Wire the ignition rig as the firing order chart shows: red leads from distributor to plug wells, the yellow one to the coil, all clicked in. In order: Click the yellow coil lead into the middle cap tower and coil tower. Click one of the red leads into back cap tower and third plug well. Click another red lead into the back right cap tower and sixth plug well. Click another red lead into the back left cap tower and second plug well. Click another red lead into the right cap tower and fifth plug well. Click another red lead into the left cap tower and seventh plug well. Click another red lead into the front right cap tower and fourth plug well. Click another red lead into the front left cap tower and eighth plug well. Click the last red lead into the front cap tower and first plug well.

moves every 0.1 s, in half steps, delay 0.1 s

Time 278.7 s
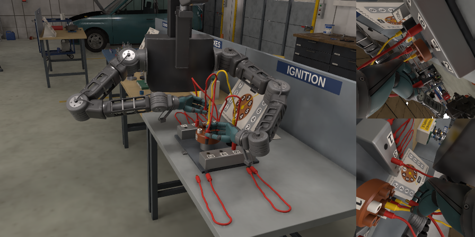C523 R538627576593521471531495595009t515536624i521561625m504559625r488555622e398624565 L536635529402507519481499402008t515463623i522440625m504440625r488444622e613604571

R528520508497500499500e528512489 L507512508
R511508503
hold
hold
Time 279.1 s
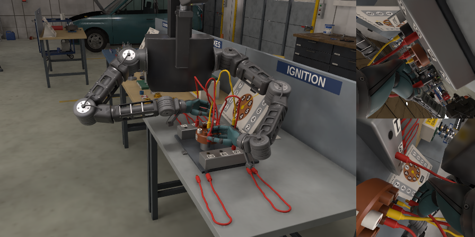C523 R543630578593519470532496595009t516537624i521562626m504559625r488555622e402626564 L537638530402507519481499402008t515463623i522440625m504440625r488444622e614604572

L500500500
hold
hold
hold
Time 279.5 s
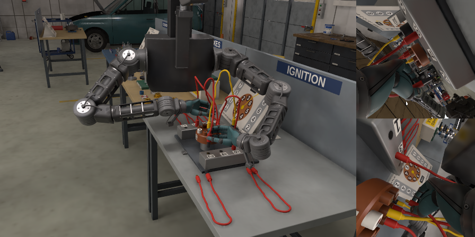C523 R543630578593519470531496595009t516537624i521562626m504559625r488555622e402625564 L537638530402507519481499402008t515463623i522440625m504440625r488444622e614604572

hold
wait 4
R500506500494500508500 L502508499
R498512501489500516500 L502518499
R497516499486500521500 L504524499
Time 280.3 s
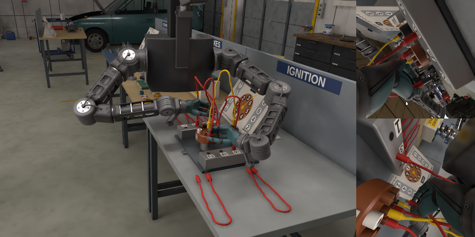C523 R543632578592523469532501595009t516537624i521562626m504559625r488555622e403624562 L537639530402507519481499402008t515463623i522440625m504440625r488444622e614605572

R499518498488500521500 L502522499
R500514500492500515500 L502518499
R500510500 L500512500
hold
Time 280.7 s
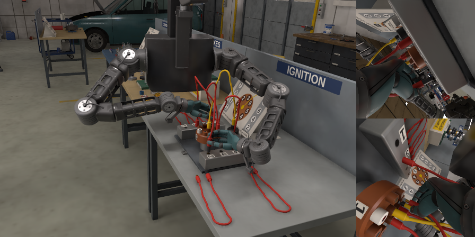C523 R543635578590530467531510595009t516537624i521562626m504559625r488555622e405623560 L537643530402507519481499402010t515465623i522440625m504439625r488444622e612606572

hold
hold
hold
R502504499 L501504502
R503508501 L501508502
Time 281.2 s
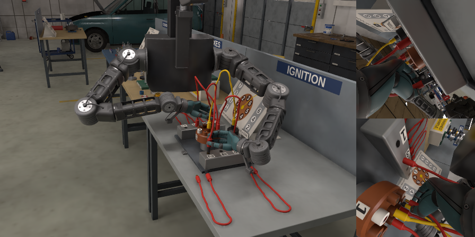C523 R543635578590531467531510595009t516537624i521562626m504559625r488555622e405623560 L537643530402507519481498402012t515466624i522439625m504439625r488444622e612606572

R501510502 L501510502
R500510500 L500510500
R499510498 L500510500
R500510500 L500510500
